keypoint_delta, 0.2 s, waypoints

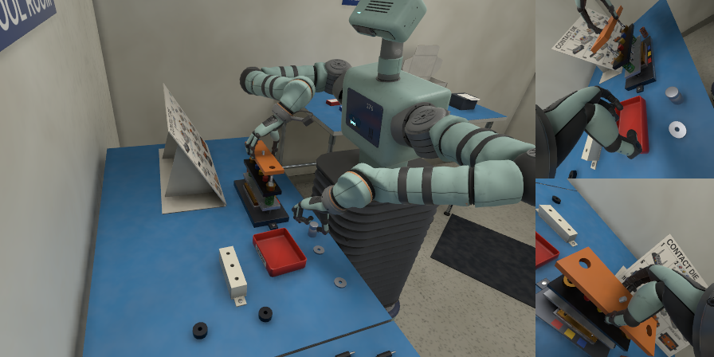R 20 442 834, 0 100 0, -94 0 -34, 49, tips 13 8 105, 17 70 105, 3 70 106. L 142 524 614, 0 100 0, 83 0 -56, 26, tips 13 -13 90, 13 -66 92, 5 -36 63. Base. Camera 619, 4 53 85, 100 -7 0

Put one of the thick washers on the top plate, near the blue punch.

R500497500487500495514500505t502541487i500473493m501484496 L535546515502501494499501506t500501500i499500500m500500501 B500500500
